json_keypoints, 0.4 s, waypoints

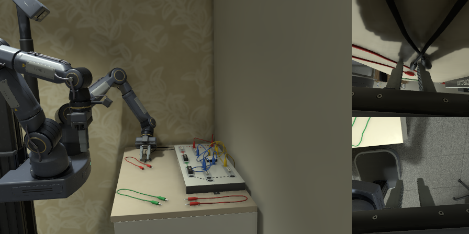R 247 -390 1066, 0 0 -100, 0 -100 0, 25. L 426 210 815, -13 -75 -65, 99 -17 0, 25. Base. Camera 463 -1474 1371, 8 98 -20, 100 -9 -3
{"right": {"points": [247.0, -389.8, 1186.2, 247.2, -367.6, 1066.1, 247.1, -412.6, 1066.2]}, "left": {"points": [441.5, 300.3, 893.1, 448.7, 206.3, 815.5, 404.1, 213.8, 815.4]}, "base": [0.0, 0.0, 0.000]}

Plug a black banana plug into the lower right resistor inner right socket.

{"right": {"points": [247.3, -389.9, 1186.2, 247.5, -367.6, 1066.2, 247.4, -412.6, 1066.3]}, "left": {"points": [441.7, 299.7, 891.4, 436.4, 207.8, 813.7, 416.7, 211.1, 813.7]}, "base": [-0.1, 0.2, 0.000]}
